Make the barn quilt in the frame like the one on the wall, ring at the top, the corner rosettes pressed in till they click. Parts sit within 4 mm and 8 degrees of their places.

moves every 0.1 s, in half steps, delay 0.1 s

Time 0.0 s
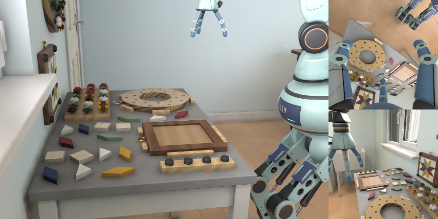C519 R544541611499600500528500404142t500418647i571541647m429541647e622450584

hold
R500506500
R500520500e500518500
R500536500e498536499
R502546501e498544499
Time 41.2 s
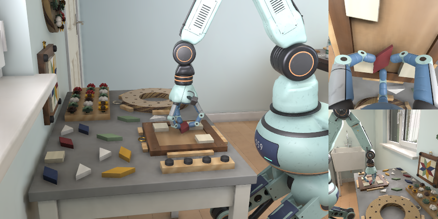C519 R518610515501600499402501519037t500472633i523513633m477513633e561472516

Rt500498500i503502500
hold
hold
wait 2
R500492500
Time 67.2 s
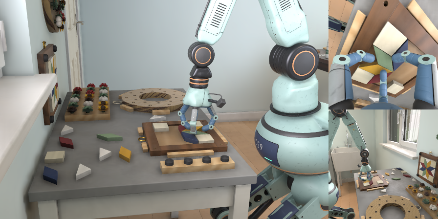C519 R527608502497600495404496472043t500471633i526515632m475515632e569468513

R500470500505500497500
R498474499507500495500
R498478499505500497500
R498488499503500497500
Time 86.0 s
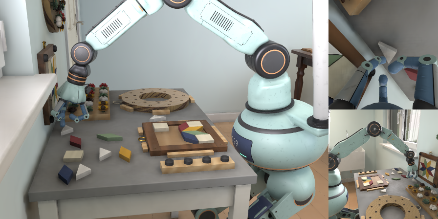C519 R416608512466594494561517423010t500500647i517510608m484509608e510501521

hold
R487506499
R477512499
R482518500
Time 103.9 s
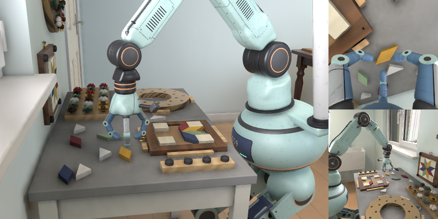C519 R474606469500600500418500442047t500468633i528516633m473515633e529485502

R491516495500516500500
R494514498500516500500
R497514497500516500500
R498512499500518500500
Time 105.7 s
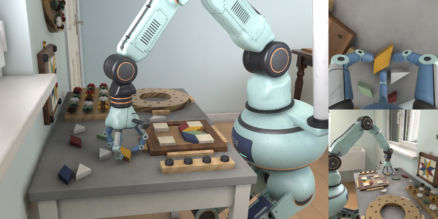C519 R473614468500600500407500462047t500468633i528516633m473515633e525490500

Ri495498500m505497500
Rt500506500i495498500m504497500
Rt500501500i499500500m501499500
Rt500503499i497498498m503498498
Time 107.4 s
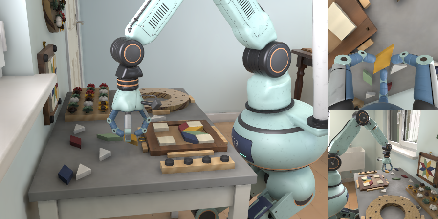C519 R479601476500600499422499438036t500473633i522514632m479513632e536478508

R558490567500462500500
R561496570500462500500i498496499m502497499
R561502570501464498500
R558508567501464498500
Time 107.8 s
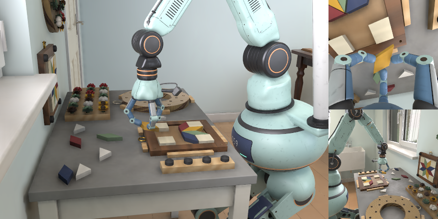C519 R491599489499600499440499420036t500473633i522514632m479513632e544472513

R552514562501464498500
R543520551501464498500
R529524533501462498500
R517524517500466500500
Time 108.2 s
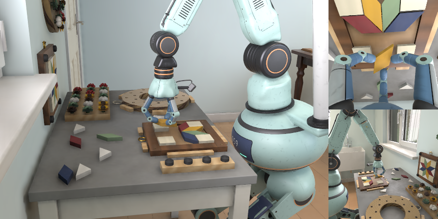C519 R503603503500600499468499405036t500473633i522514633m479513632e549468518

R506516508500480500500
hold
R500500500
hold
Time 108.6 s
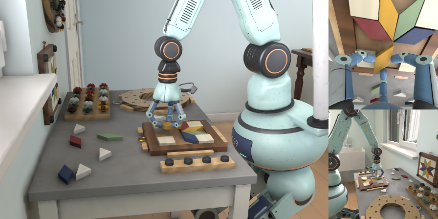C519 R504606505500600499480499402036t500473633i522514633m479513632e548469518

R500500500503500500500
R498506499506500500500
R497510497506500500500
R497512497506500500500
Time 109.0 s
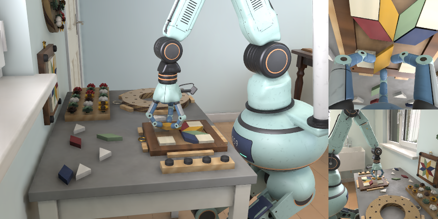C519 R504607505500600502480502402036t500473633i522514633m479513632e546470517

R498512499
R502510501
R503508503
R502508501
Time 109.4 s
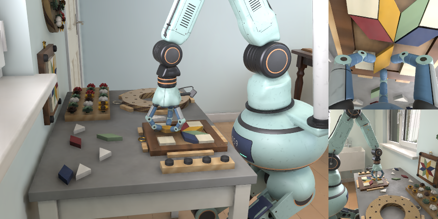C519 R504609505500600504480504402036t500473633i522514633m479513632e544471516

R500508500
hold
Rt500503498i499497499m501498499
Rt500501500i500499500m500499500
R500500500t500499500i501501500m499501500
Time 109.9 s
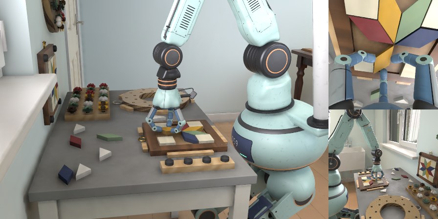C519 R504610505500600504480504402036t500473633i522514633m479513632e544471516

Rt500497500i503502500m497502500
Rt500496500
Rt500498500m496502500
Ri501500500m497501500
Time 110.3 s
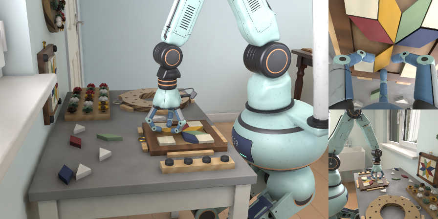C519 R504610505500600504480504402041t500470633i524515633m477514632e544471516

Rm498500500
hold
hold
R500492500
R500482500500502500500t500498500i502501500m498501500
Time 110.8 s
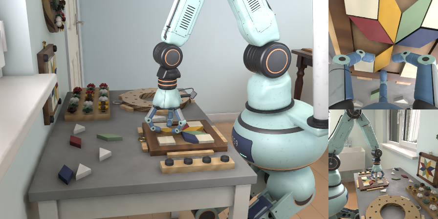C519 R504610505500600504480504402043t500470633i525515633m475515632e544471516

R490474499499516502500
R479472497499528502500
R461476495499532502500
R444480494500534500500
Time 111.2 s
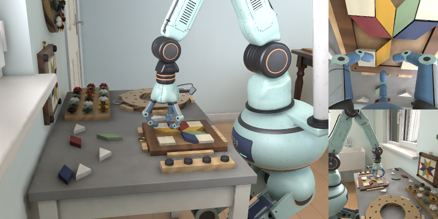C519 R502605505500600503469503405047t500468633i527516633m473516633e547469517

R430486492498536499500
R424492492499534502500
R424498492499534502500
R426500491499534502500
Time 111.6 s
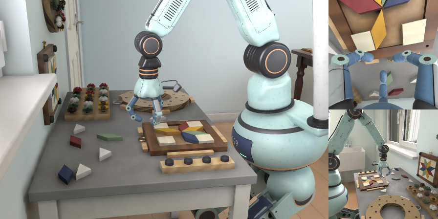C519 R486602503501600502443502418047t500468633i527516633m473516633e539474516

R423502491499534502500
R426506494499534502500
R429512493500534503500
R433518492500532503500
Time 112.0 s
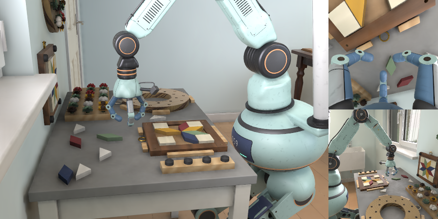C519 R469603501501600501423501436047t500468633i527516633m473516633e529481515

R443526492499534502500
R459530496499534502500
R476528497499534502500
R489524498499532502500
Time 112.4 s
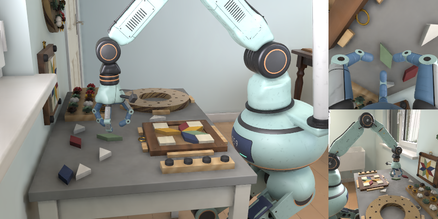C519 R458608500501600501410501457047t500468633i527516633m473516633e521489514

R497516500499518502500
R500504500499506502500
R500500500
hold
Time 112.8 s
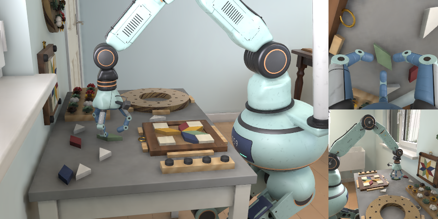C519 R457611500500600500405500469047t500468633i527516633m473516633e520490514

hold
R500506500
R500512500
R500516500
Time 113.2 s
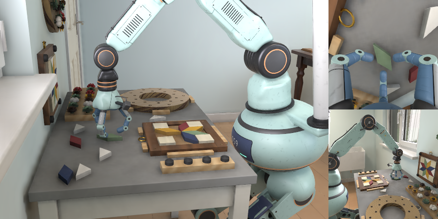C519 R457612500500600500405500468047t500468633i527516633m473516633e519490514

R502514501
R502508501
hold
hold
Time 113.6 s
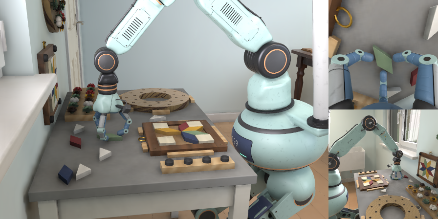C519 R457614500500600500405500468047t500468633i527516633m473516633e519491513

Rt500504500i496497500m504497500
hold
Rt500504500i496497500
Rt500506500i496497500m504498500
Rt500502499i499499499m501500499
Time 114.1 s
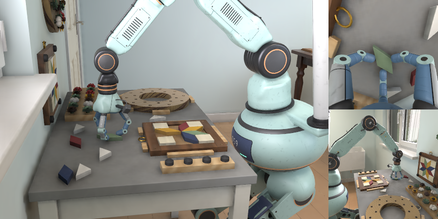C519 R457614500500600500405500468039t500472633i523513633m476513632e519491513

Rt500504498i496498498m504498498
hold
hold
R500492500t500502499
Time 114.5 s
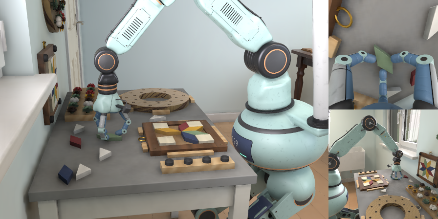C519 R457614500500600499405500468036t500474632i523513632m477512632e519491514

R500482500500498500500
R508464499500486500500m504500499
R523448498500472500500t500501500m503501500
R551444497500466500500i497498499
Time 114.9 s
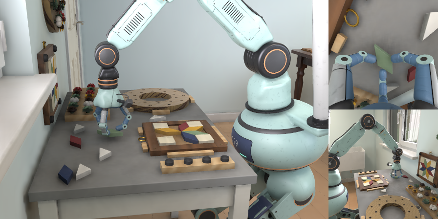C519 R460607500500600499409500458036t500474632i523513633m477512632e523486514

R579452498501466498500m503501499
R599468496501466498500i496498498
R603486495500466500500
R606496494500466500500i495498497m503500498
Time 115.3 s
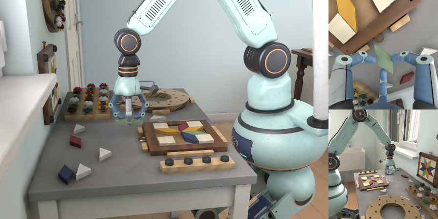C519 R479599499499600500423499436036t500474632i524513633m478513632e538474516

R606502494501464498500
R599510496500466497500m504500498
R588518497500466497500i495498498m503500499
R564526497500466497500m504500499
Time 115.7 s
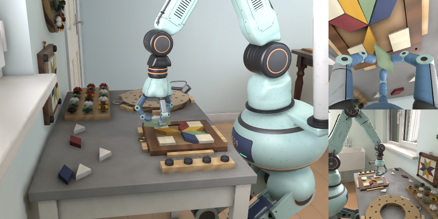C519 R501601498499600500442500418036t500474632i524513633m478513632e549469517

R538528499500468500500i496499498m503500499
R516518500500480500500
hold
hold
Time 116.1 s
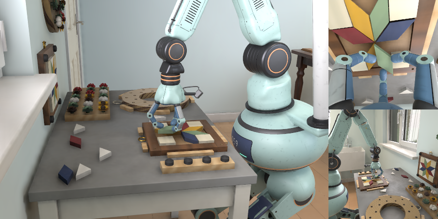C519 R506605498499600500456500410036t500475632i524513633m478513632e549469516

R498500499i495498498
R498502499
R499506502497500497500i495499498
R497512503494500495500
R499514502
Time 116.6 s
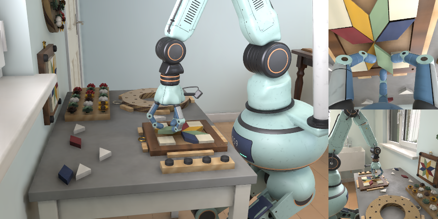C519 R506606498501600499456499410036t500475632i524513633m478513632e547470516

R500512500
R501508498
R501506498
R500508500
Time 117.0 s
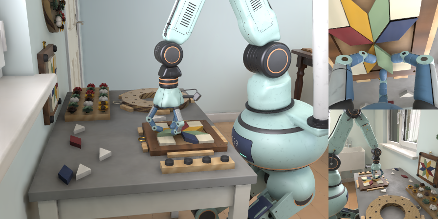C519 R506609498502600497456499410036t500475632i524514633m477513632e545471515

R500508500
hold
Rt500499500i496499498m502500499
Rt500499500i499500500m501500500
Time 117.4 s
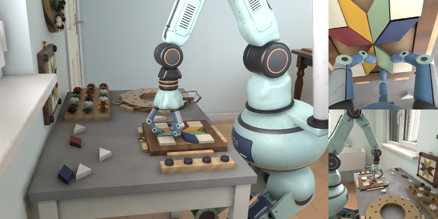C519 R506610498502600498456499410036t500475632i524514633m477513632e544471515

Ri501501500m499501500
Rt500497500i503501500m497502500
hold
hold
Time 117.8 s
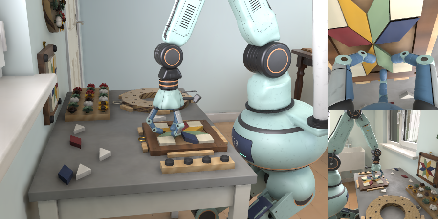C519 R506610498502600498456499410040t500473633i525515633m476514632e544471515

hold
Rt500499500
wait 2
R500492500
R497482500500502500500t500498500i502501500m498501500
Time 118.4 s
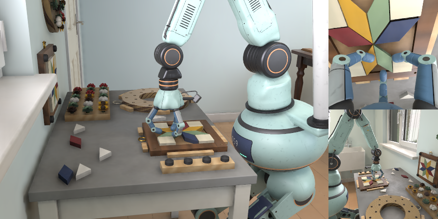C519 R506609498502600498456499410043t500470633i526515633m475515632e545471515

R480472498501508498500
R459468496501512498500i501501500
R430474492502516501500
R406484489502516501500
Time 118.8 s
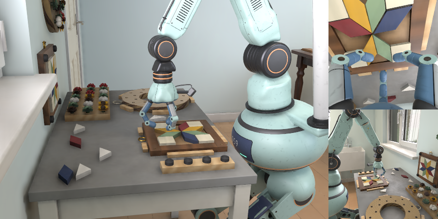C519 R497603497502600498448499414047t500469633i527516633m473516632e545471516

R394492487500516500500
R394496487502516501500
R394498487502516501500
R394500487502516501500
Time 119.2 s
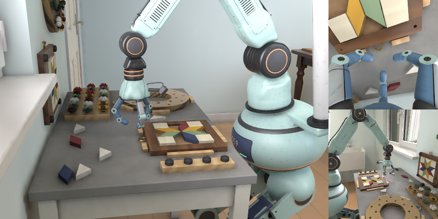C519 R474602494502600499438500421047t500468633i527516633m473516632e532479513

R393502489500516503500
R393502489500516503500
R394504487500516503500
R399510488500516503500
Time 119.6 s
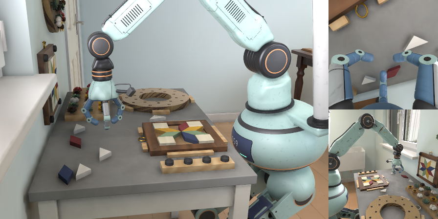C519 R450602491502600499429501430047t500468633i527516633m473516632e519491511

R403520489500516503500
R414530492502516501500
R444536494502516501500
R471536496500516503500
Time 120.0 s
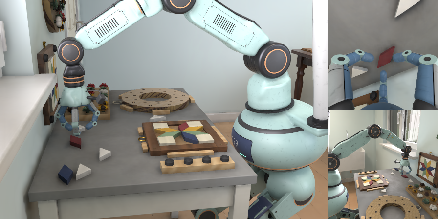C519 R434607490502600500422501438047t500468633i527516633m473516632e510505509

R490522499
R498506499500504503500
hold
hold
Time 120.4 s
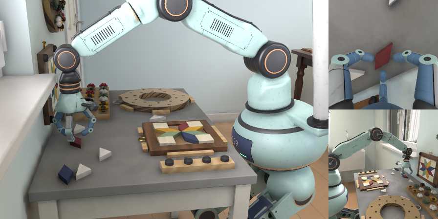C519 R431611489500600500418500443047t500468633i527516633m473516632e507510509

R498506499
R498512499
R498516499
R500514500
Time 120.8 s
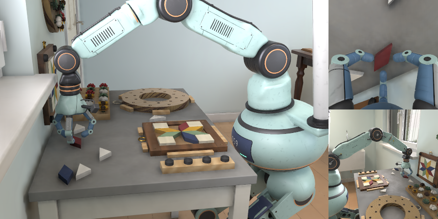C519 R431612489500600500418500443047t500468633i527516633m473516632e506510509

R500508500
hold
R500500500t500504500i496497500m504498500
hold
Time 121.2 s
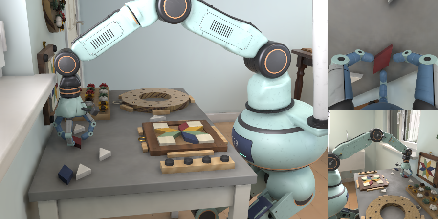C519 R431614489500600500418500443046t500469633i527516633m473516632e506511508

Ri496497500m504498500
Rt500506500i496498500m504498500
Ri496498500m504498500
Rt500502499i498499499m501499499
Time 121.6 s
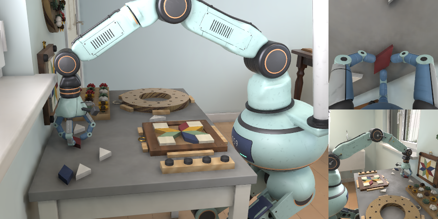C519 R431614489500600500418500443037t500474633i523514633m477514633e506511508

Rt500502498i496497497m503497498
hold
Ri497497498
Ri498498499
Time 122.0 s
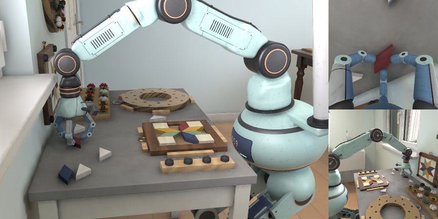C519 R431614489500600500418500443036t500473632i522513632m478514632e506511508

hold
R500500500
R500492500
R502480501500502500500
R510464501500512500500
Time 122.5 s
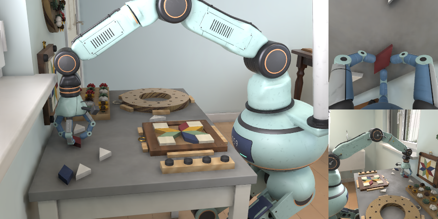C519 R431612489500600500417500444036t500473632i521513632m478514632e507510509

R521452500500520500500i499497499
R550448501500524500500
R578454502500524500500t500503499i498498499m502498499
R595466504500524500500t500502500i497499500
